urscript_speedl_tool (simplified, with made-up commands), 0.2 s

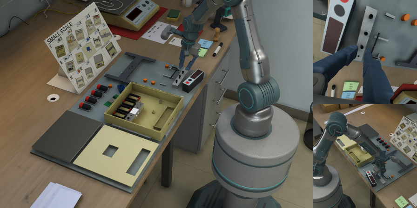R 140 1184 1636, -14 99 6, -89 -15 42, 20. Base. Camera 1259, 1 66 75, 100 -1 0

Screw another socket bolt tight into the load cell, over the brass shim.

speedl(in_tool([0.001, -0.010, 0.076, 0.00, 0.00, 0.00]), a=5)
rq_move(198)
set_base([0.000, 0.000, 0.00])
